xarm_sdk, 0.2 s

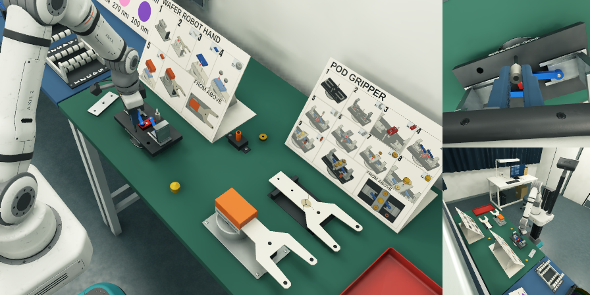R 483 192 104, 0 0 -100, 26 96 0, 13. Base. Camera 24 -737 1142, 42 49 -76, 75 -66 0
arm.set_servo_cartesian([482.9, 191.7, 104.4, -180.0, -0.1, 164.7])
arm.set_gripper_position(100)
base.move(0.0, 0.0, 0.0)

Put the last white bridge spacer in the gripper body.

arm.set_servo_cartesian([483.1, 191.8, 100.2, -180.0, -0.1, 164.7])
arm.set_gripper_position(0)
